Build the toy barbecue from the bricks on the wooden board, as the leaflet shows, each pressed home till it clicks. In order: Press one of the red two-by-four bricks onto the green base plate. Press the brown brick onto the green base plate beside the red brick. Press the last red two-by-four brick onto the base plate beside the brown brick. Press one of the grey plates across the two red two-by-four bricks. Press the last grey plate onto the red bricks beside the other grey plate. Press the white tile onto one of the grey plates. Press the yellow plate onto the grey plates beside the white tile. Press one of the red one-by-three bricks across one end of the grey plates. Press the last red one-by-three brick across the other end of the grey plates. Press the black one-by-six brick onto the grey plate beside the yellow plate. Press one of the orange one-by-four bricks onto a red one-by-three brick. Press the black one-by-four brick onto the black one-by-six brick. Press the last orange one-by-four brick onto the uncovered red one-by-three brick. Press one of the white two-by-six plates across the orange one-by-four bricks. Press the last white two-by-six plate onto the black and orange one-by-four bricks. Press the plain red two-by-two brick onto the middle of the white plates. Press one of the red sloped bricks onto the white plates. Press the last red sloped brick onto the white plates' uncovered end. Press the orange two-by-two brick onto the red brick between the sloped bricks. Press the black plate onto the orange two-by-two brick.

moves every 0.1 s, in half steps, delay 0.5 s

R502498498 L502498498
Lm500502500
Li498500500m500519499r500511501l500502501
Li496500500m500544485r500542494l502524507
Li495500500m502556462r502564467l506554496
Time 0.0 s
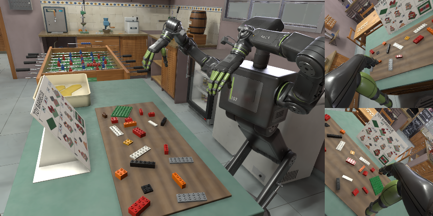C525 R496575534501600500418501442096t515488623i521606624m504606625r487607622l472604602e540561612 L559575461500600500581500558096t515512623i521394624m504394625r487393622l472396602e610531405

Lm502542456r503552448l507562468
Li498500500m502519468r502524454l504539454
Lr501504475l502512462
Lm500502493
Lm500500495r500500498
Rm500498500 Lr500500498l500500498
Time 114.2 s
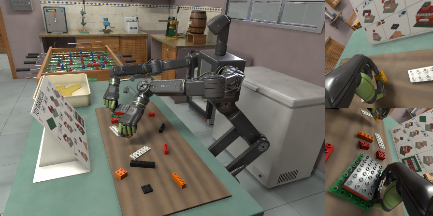C525 R438643539500600498492498400019t517523606i517571608m506544575r490540566l478539559e493597615 L467635461500600500555500583008t517470606i518438607m506456566r490458559l479460553e552571453

R486504505501504514500
R479504506501510514500
R475504507501516512500t500500501
R473502507501524508500
R475502509500530504500
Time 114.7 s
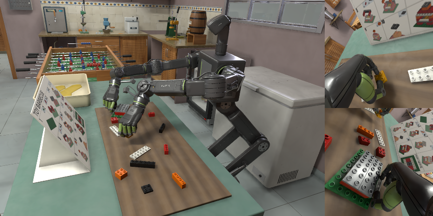C525 R435645539491600498493498400020t517523606i517571607m506544575r490540566l478539559e492597617 L467635461500600500555500583008t517470606i518438607m506456566r490458559l479460553e552571453

R483502508500528502500
R489502507500526502500
R489502507500526500500t500499502
R489502509498528500500t500498502
R491502509500530502500
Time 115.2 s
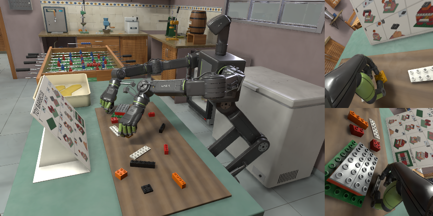C525 R429645540480598501481497402019t517523606i517571607m506544575r490540566l478539559e492597619 L467635461500600500555500583008t517470606i518438607m506456566r490458559l479460553e552571453

R493502511500532500500
R493502509500534500500
R493502511500534500500
R495502511500532500500
R497502510500532500500
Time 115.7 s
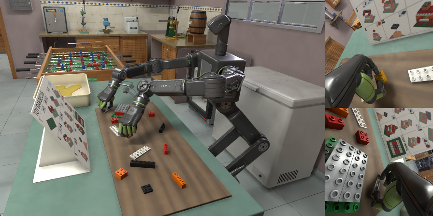C525 R425645541480598507456497410019t517523606i517571607m506544575r490540566l478539559e492595619 L467635461500600500555500583008t517470606i518438607m506456566r490458559l479460553e552571453

R499502508498534502500t501499501i499500501e501488488
R499502508500532502500t501499500e502492482
R501502508500528500500t502499500e502496480
R501502508500526500500e502500478
R499502510500526500500
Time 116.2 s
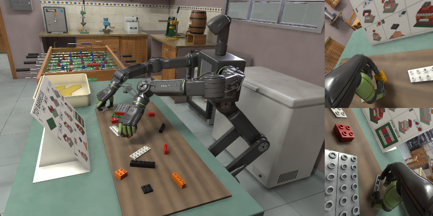C525 R423645543484598512432498427020t516523607i517571607m506544575r490540566l478539559e492594617 L467635461500600500555500583008t517470606i518438607m506456566r490458559l479460553e552571453

R501502508500522500500i499501501
Rt501500500
hold
hold
R502492504t500502499i500498500m500500499
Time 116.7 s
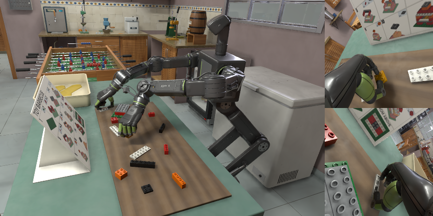C525 R422645545487598516414497448020t517522607i517570607m506544575r490540566l478539559e492591614 L467635461500600500555500583008t517470606i518438607m506456566r490458559l479460553e552571453

R504482502500498500500t500506498i501495498m500500497r500501498l501500499
R504474502502488502500t500510497i501491496r500500497l501500497
R504476504506476501500t500509498i501492497m500500497r500500497
R506480503509460505500t500498501i500501501m500500502r500500501l500500501
R506488503507468505500i499504503
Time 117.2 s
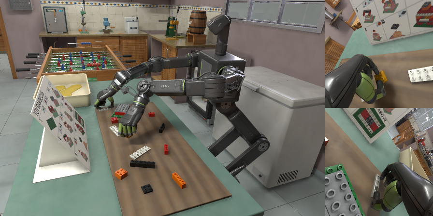C525 R422645545488598517410497456020t517522607i517570608m506544575r490540566l478539559e492591612 L467635461500600500555500583008t517470606i518438607m506456566r490458559l479460553e552571453

Rt500496502m500500502r500500502l500500502
Rm500500501r500500501l500500501
R502498502500500500500
R502496502502490502500
R504494504506478503500
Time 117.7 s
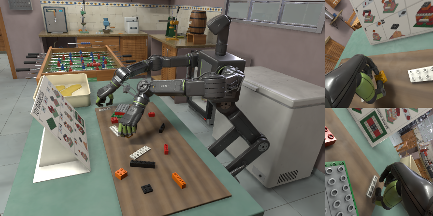C525 R422641545483597519420497441007t517531604i518563605m506543571r490540564l479539557e491590616 L467635461500600500555500583008t517470606i518438607m506456566r490458559l479460553e552571453

R506494503509462507500
R506492503511444511500
R509492505510434515500
R511494507508432517500
R511498507506432517500
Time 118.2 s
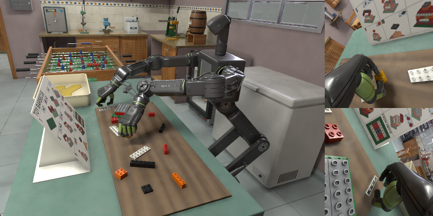C525 R422640545480596519425497434013t517527606i517567608m506543574r490540566l479539559e491590618 L467635461500600500555500583008t517470606i518438607m506456566r490458559l479460553e552571453

R511500505504432518500
R511504505502432518500
R511506507500432518500
R511506507498434516500
R509506507496436517500
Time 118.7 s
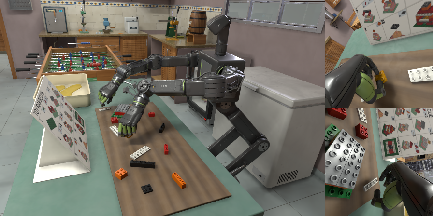C525 R423638546459591512468498405013t517527606i517567608m506543574r490540566l479539559e491591627 L467635461500600500555500583008t517470606i518438607m506456566r490458559l479460553e552571453

R509506505495446515500
R508504503495460511500
R506502501497476506500
hold
hold
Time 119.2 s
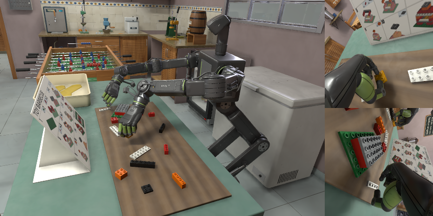C525 R425639546446582481530498405013t517527606i517567608m506543574r490540566l479539559e492600633 L467635461500600500555500583008t517470606i518438607m506456566r490458559l479460553e552571453

hold
R500506504500502500500e500496500
R499516506500504500500
R499518506
R502514504500502500500
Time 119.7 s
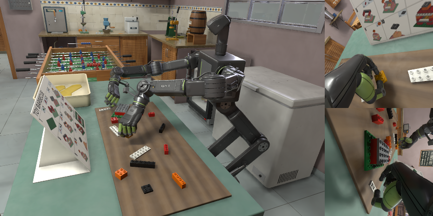C525 R426640546449576461559498419013t517527606i517567608m506543574r490540566l479539559e493603629 L467635461500600500555500583008t517470606i518438607m506456566r490458559l479460553e552571453

R502510502
R502508502
R502504502
hold
hold
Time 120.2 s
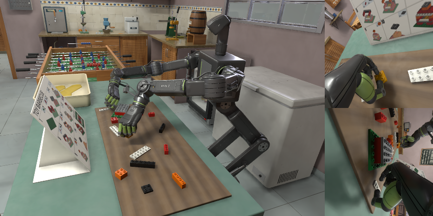C525 R426644546448577462557498418013t517527606i517567608m506543574r490540566l479539559e493604629 L467635461500600500555500583008t517470606i518438607m506456566r490458559l479460553e552571453

Rt501505500i501495500
R502502502
hold
Ri500495500 Lt501499500m500500501
Ri500495500
Rt500498500i500499500
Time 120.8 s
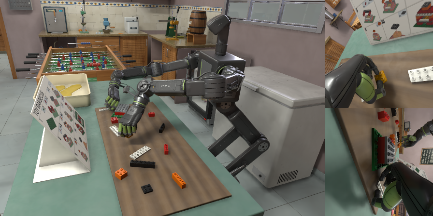C525 R426645546448577462557498418013t517527606i517567608m506543574r490540566l479539559e493605629 L467635461500600500555500583008t517470606i518438607m506456566r490458559l479460553e552571453

Rt500501499i500497499m500500499r500500499
Rt501503498i501496498m500500497r500500497l500500498 Lt500497499i500504499
Rt501506498i501494498l501500497
Rm500500497r500500497
R503500506i501494498m500500497r500500497l501501497
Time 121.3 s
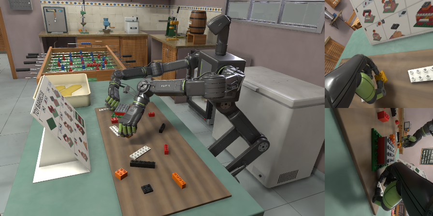C525 R426645546448577462557498418005t517532606i518561608m506543574r490540566l479539559e493605629 L467635461500600500555500583008t518470607i518438607m506456567r490458559l479460553e552571453

R503494506t500505498m500500497r500500497
R502488504i501493497m500500497r500500497l500500498
R502482504i501494498m500500497r500500497l500500498
R502476502t500502499i501496499m500500497l500500498
R502470502i501497499m500501498r499501499l500501499
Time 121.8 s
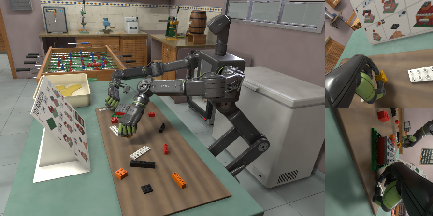C525 R426645546448577462557498418004t518533606i518560607m506543571r490540563l479539557e493605629 L467635461500600500555500583008t518470607i518439608m506456567r490458559l479460553e552571453

R502476502r499502500
R500488504m500501501
Rm500500501
R502496502
hold
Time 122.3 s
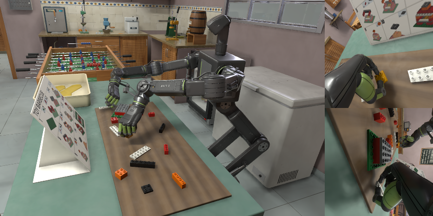C525 R426642546448577463557498418004t518533606i518559608m506543566r490540559l479540553e493603630 L467635461500600500555500583008t518470607i518439608m506456567r490458559l479460553e552571453

R502492502
R504482504502502498500
R510472503505508493500
R520466502510516485500
R532462501513526472500
R544462499518534460500e493448495
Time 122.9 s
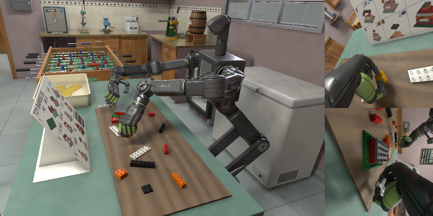C525 R426639546448577463557498418004t518533606i519559608m506544566r490542559l478541553e492602630 L467635461500600500555500583008t518470607i518439608m506456567r490458559l479460553e552571453

R548462501517540452500l500500501
R550462501515542450500t500503499i500496498
R551466503511542449500t500503498i500495497m500500499r500500499l500500499
R549468503507542449500t500502499i500497498
R547472505503542447500l501500500
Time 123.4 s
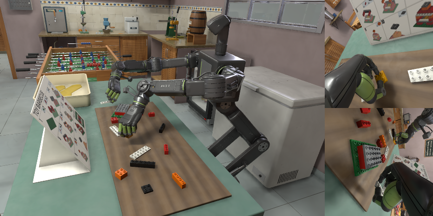C525 R430633547454585474546498411004t518533606i519559608m506544566r490542559l478541553e491596631 L467635461500600500555500583008t518470607i518439608m506456567r490458559l479460553e552571453

R547476507499542448500m500500501r500500501
R547482509495542448500e501502526
R549488509491540449500e504514538
R549492511485542449500e505524552
R549496511481542450500
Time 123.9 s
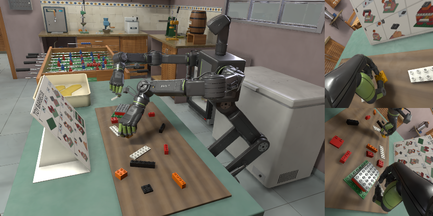C525 R443625548489599497512498401004t518533606i518559608m506544566r490542559l478541553e490586630 L467635461500600500555500583008t518470607i518439608m506456567r490458559l479460553e552571453

R552504513477542452500
R554510513473542455500
R554518513471540457500i501496498
R554520513467540457500t500503498m500500499r500500499l500500499
R554522513464540462500e550550577
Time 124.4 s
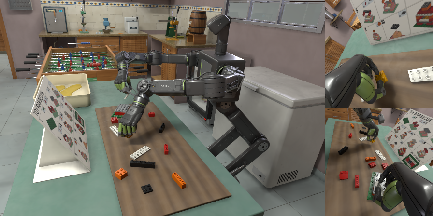C525 R459620549540591485468499405004t518533607i518559608m506544566r490542559l479541554e491588639 L467635461500600500555500583008t518470607i518439608m506456567r490458559l479460553e552571453

R551522511464538467500
R543528508469530475500t500504499i500497499m500500499r500501499l500501499
R529540505478520484500i500497499m500501498r500501498l500501499
R514534503489510493500t500499502i499503502m500499506r500499505l500499504
R506516501t500498502
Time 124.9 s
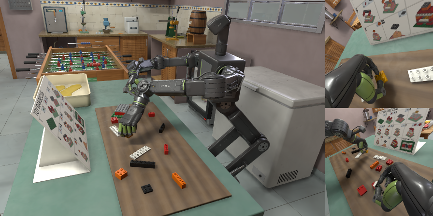C525 R473621551560563450437499423004t518533606i518558607m506544566r490542559l479541554e499602661 L467635461500600500555500583008t518470607i518439608m506456567r490458559l479460553e552571453

hold
R502498500500500500500
Rm500500502r500500502l501500502
Rm500500502r500500502
R502496502502498502500t500492500i499508500m500500502r500500502
